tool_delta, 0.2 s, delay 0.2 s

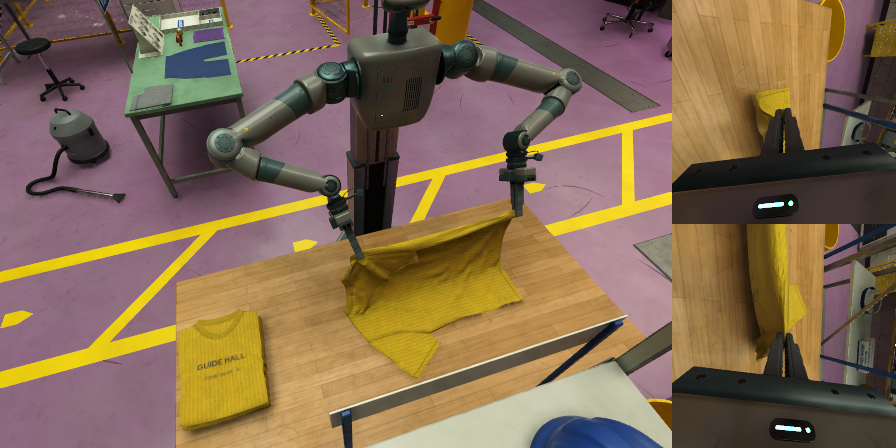R 40 993 722, 37 76 -53, 7 -60 -80, 5. L 625 995 896, 7 78 -62, 29 -61 -74, 4. Base. Camera 1248, -3 75 66, 100 4 0

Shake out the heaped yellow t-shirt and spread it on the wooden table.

R495459501502500500502 L503459501502499499496 B500500500
